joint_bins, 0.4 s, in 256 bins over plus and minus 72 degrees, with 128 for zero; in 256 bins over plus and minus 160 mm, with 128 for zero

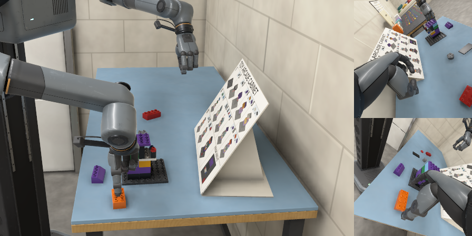R joints 41 59 -62 92 107 -65 -87, 473 -202 66, 0 1 -100, -39 92 0, 57, tips 17 -4 123, 28 96 125, 6 43 74, -13 40 66. L joints -24 70 7 129 83 -55 -29, 417 330 192, 1 1 -100, -64 77 0, 7, tips 17 -30 107, 25 -63 108, 6 -44 75, -13 -40 67. Torso joints 794. Base. Camera 954 -977 617, -36 85 -39, 92 40 2

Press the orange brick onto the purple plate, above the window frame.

128 127 128 127 128 126 124 153 128 128 128 128 128 128 128 128 128 128 128 128 128 128 128 128 128 128 128 20 128 128 128 128 128 128 128 128 128 128 128 128 128 128 128 128
